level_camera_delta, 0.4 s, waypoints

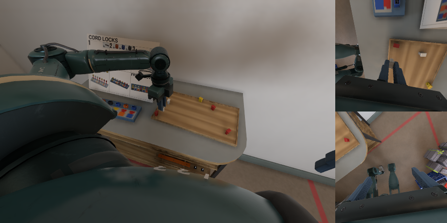R 336 249 51, 0 100 0, 77 0 -64, 110. L -24 408 400, 1 100 -2, 51 1 86, 13. Base. Head 40 48. Camera 1281, 0 74 67, 100 0 0

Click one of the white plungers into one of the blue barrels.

R500500500 L359500547500489500487
